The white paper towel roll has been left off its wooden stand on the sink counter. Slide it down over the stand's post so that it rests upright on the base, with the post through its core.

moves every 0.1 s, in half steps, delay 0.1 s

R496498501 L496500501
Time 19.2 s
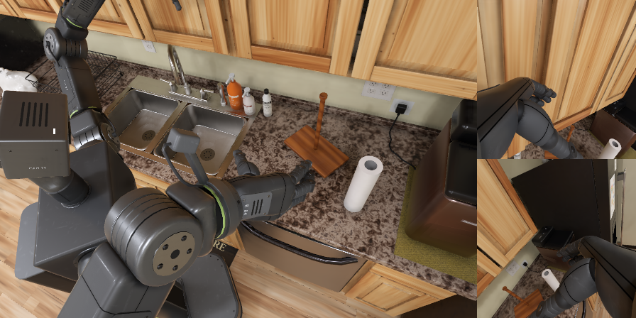C555 R502584308509552585596516479081t513490603i518589604m503590605r489590602l476588586e432593223 L460584438565560453436509424080t513510603i518411604m503411605r489410602l476412586e357609439

R496502501 L496502501
R496508501e500508500 L496508501e500508500
R496516501e500518500 L496518501e500518500
R496526501e500530500 L496528501e500530500
R496536501e500540500 L496538501e500540500
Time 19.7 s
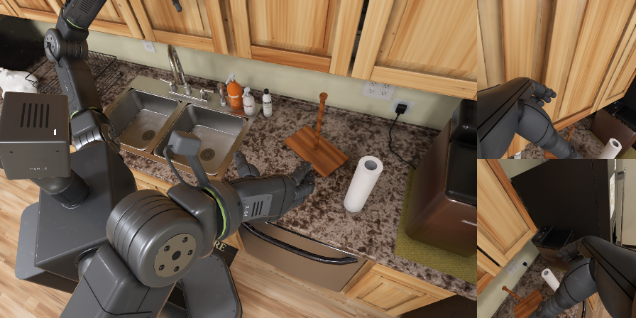C555 R502586308509552585596517479081t513490603i518589604m503590605r489590602l476588586e432596223 L460586438565560453436509424080t513510603i518411604m503411605r489410602l476412586e357611439

R496548501e500548500 L496548501e500548500
R496556501e500554497 L496556501e499556501
R496562501e499556496 L496562501e497560503
R496560501e499556496 L496560501e498560504
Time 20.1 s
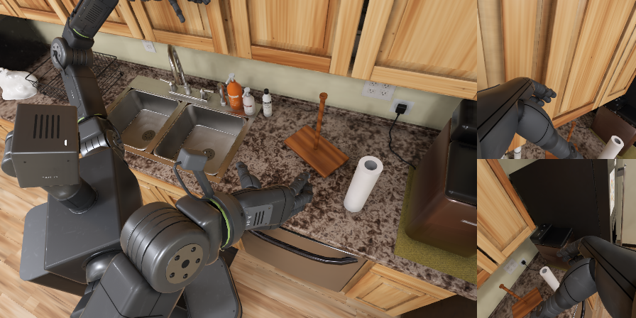C555 R502595308509552585596517479081t513490603i518589604m503590605r489590602l476588586e432604223 L460595438565560453436509424080t513510603i518411604m503411605r489410602l476412586e357620439

R496556501e500554497 L496556501e499556501
R496552501e500552500 L496552501e500552500
R496550501e500552500 L496552501e500552500
R496548501e500552500 L496550501e500550500
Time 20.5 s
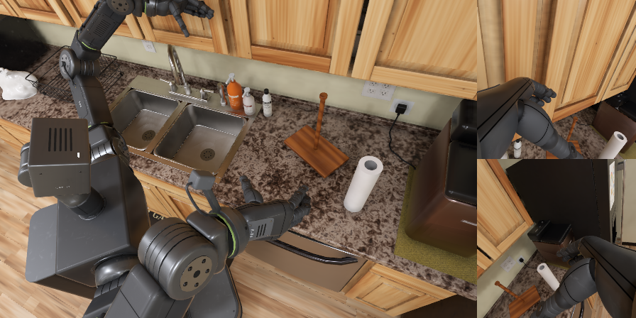C555 R502605308509552585596517479081t513490603i518589604m503590605r489590602l476588586e432613222 L460604438565560453436509424080t513510603i518411604m503411605r489410602l476412586e357630440

R496546501e500550500 L496548501e500550500
R496548501e500550500 L496550501e500550500
R496550501e500550500 L496550501e500550500
R496550501e500550500 L496550501e500550500
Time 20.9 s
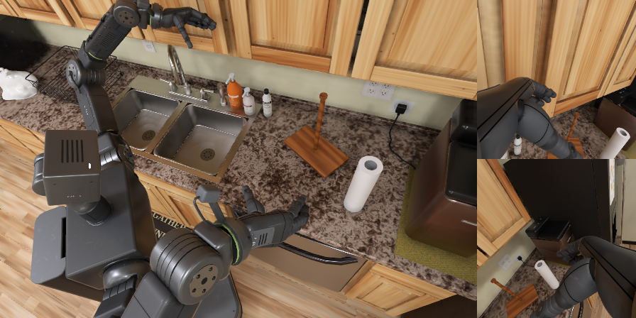C555 R502613308509552585596517479081t513490603i518589604m503590605r489590602l476588586e432622222 L460613438565560453436509424080t513510603i518411604m503411605r489410602l476412586e357638440

R496548501e500550500 L496548501e500548500
R496546501e500550500 L496548501e500548500
R496546501e500550500 L496548501e500548500
R496546501e499550501 L496548501e500548500
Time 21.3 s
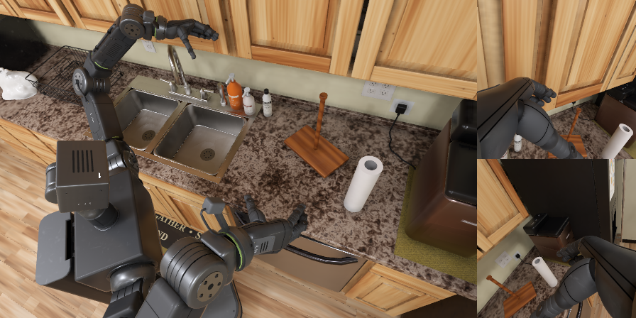C555 R502622308509552585596517479081t513490603i518589604m503590605r489590602l476588586e432630222 L460622438565560453436509424080t513510603i518411604m503411605r489410602l476412586e357647440

R496550501e500552500 L496550501e500552500
R496550501e499552501 L496550501e500552500
R497552500e500554500 L497552500e500552500
R497552500e500552500 L497552500e500552500
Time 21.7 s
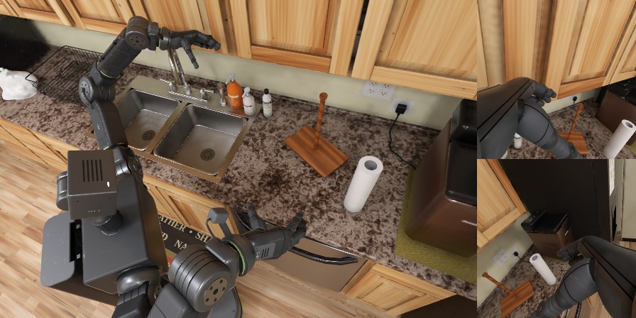C555 R502630308509552585596517479081t513490603i518589604m503590605r489590602l476588586e432639223 L459630438565560453436509424080t513510603i518411604m503411605r489410602l476412586e357655440

R497552500e500552500 L497552500e500552500
R496550501e500552500 L496552501e500552500
R496550501e500552500 L496552501e500554500
R496550501e500552500 L496552501e500554500
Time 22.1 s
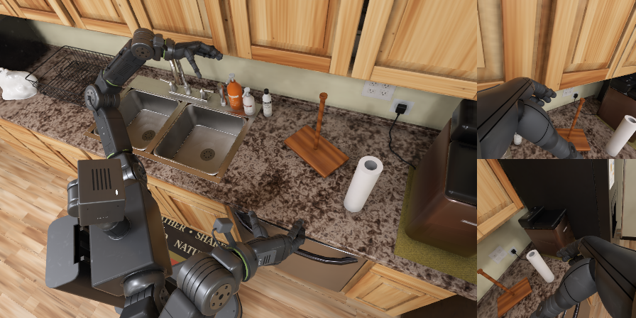C555 R502639308509552585596517479081t513490603i518589604m503590605r489590602l476588586e432648223 L460639438565560453436509424080t513510603i518411604m503411605r489410602l476412586e357664440

R496550501e500552500 L496550501e500552500
R496550501e500552500 L496550501e499550499
R496550501e500552500 L496550501e499550499
R496548501e500552500 L496548501e499550499
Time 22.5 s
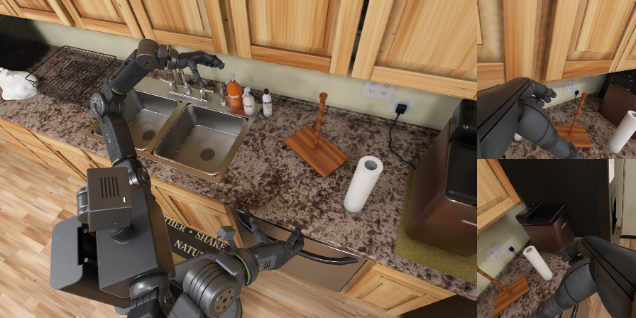C555 R502648308509552585596517479081t513490603i518589604m503590605r489590602l476588586e432657223 L460648438565560453436509424080t513510603i518411604m503411605r489410602l476412586e357673440

R496542501e500548503 L496544501e503546497
R496534501e500542506 L497536500e503540497
R497524500e498532504 L497526500e503528497
R497514500e500518503
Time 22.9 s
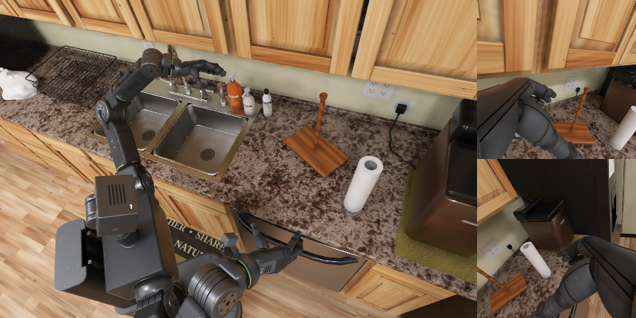C555 R502655308509552585596517479081t513490603i518589604m503590605r489590602l476588586e432665223 L459655438565560453436509424080t513510603i518411604m503411605r489410602l476412586e357680439

L496506501
hold
hold
hold
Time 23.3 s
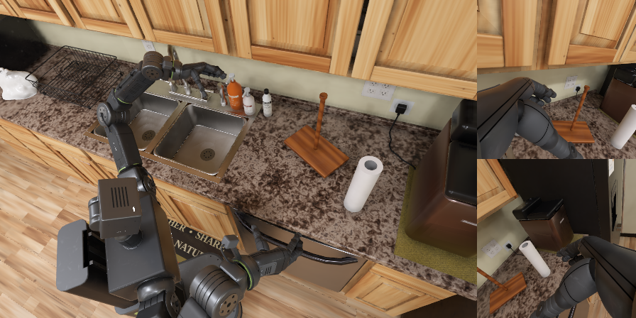C555 R502656308509552585596517479081t513490603i518589604m503590605r489590602l476588586e432666223 L459656438565560453436509424080t513510603i518411604m503411605r489410602l476412586e357681439

R500514494
R505528485500502497500
R513552469499504496500
R518570457499506496500
R524590446499506496500
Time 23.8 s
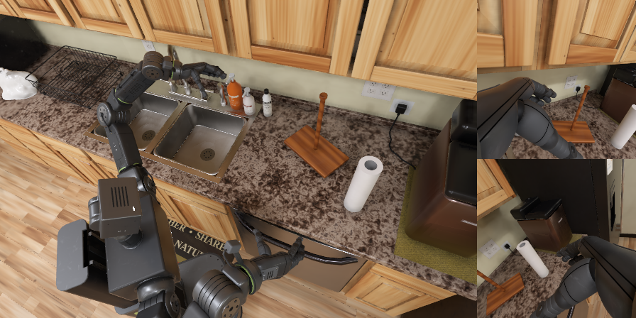C555 R503662304511552585596515478081t513490603i518589604m503590605r489590602l476588586e432671219 L459657438564560453436509424080t513510603i518411604m503411605r489410602l476412586e357681439

R527602440499508493500
R529610436499508493500
R530612435499508493500
R533614438497508494500
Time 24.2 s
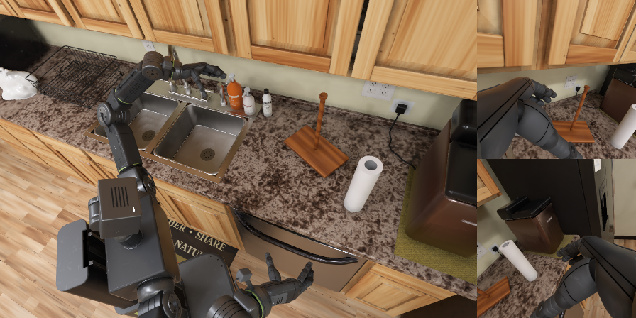C555 R509679294517552584596512474081t513490603i518589604m503590605r489590602l476588586e434687209 L459657438564560453436509424080t513510603i518411604m503411605r489410602l476412586e357681439

R537616448497508494500e517616465
R543618464496510493500
R549616480498510491500
R554608500496510493500
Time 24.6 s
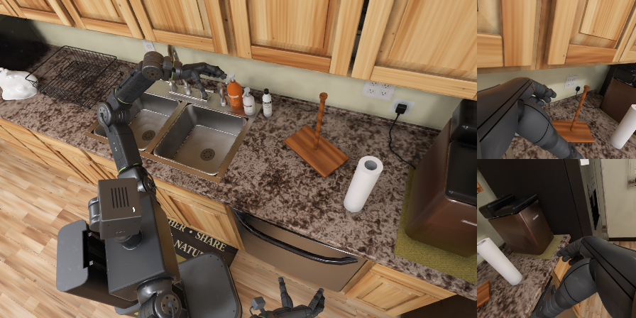C555 R516699285523551583595507469081t513490603i518589604m503590605r489590602l476588586e435702204 L460657437564560453436509424080t513510603i518411604m503411605r489410602l476412586e357681439

R559598517496510493500
R562584536497508494500
R565572551499508496500e609628534
R563556567499508496500e619648560
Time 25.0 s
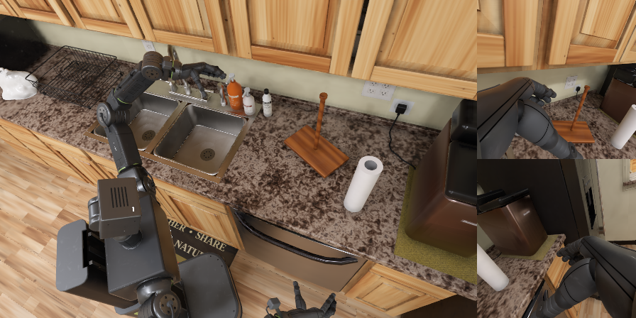C555 R527716288529551581594503465081t513490603i518589604m503590605r489590602l476588586e447715206 L459657438565560453436509424080t513510603i518411604m503411605r489410602l476412586e357681439

R560544578e616638578
R557534586499506496500e604616592
R555530591499506496500
R555526593
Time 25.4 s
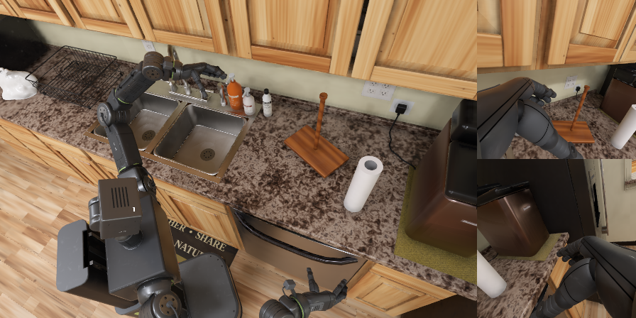C555 R537724301532551580593501462081t513490603i518589604m503590605r489590602l476588586e465736221 L460657438565560453436509424080t513510603i518411604m503411605r489410602l476412586e357681439

R556526592500506497500
R556526592500506497500
R556526592502506496500
R556526592500506494500
